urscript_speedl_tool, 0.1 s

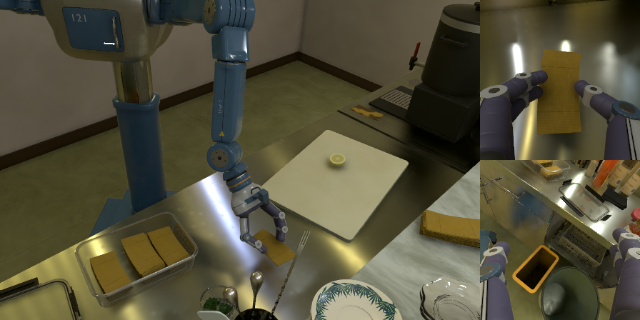R -750 650 735, 78 52 -36, -20 -33 -92, 126, tips 0 -75 146, 12 74 147, -12 74 147. L 104 751 683, 50 73 -47, -77 12 -63, 37, tips 0 27 145, 12 -23 145, -12 -30 147. Camera 816, 2 60 80, 100 -4 0

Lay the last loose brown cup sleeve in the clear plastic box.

speedl(in_tool([0.000, 0.000, 0.000, 0.00, 0.00, 0.00]), a=5) # right
rq_move(0) # right
set_thumb([0.000, 0.000, 0.000]) # right
set_index([0.000, 0.000, 0.000]) # right
set_middle([0.000, 0.000, 0.000]) # right
speedl(in_tool([-0.001, 0.147, -0.165, 0.00, -0.08, 0.04]), a=5) # left
rq_move(211) # left
set_thumb([0.000, 0.000, 0.000]) # left
set_index([0.000, 0.000, 0.000]) # left
set_middle([0.000, 0.000, 0.000]) # left
